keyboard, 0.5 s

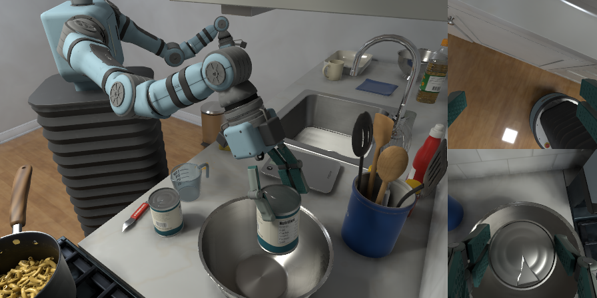R 90 347 372, 38 86 -34, -67 0 -75, 75. L 44 469 1303, 26 95 -17, -24 -11 -97, 120. Camera 596, -1 55 83, 100 2 0

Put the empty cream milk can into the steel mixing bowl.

R> a1 f80 w3 i2 j2 x4
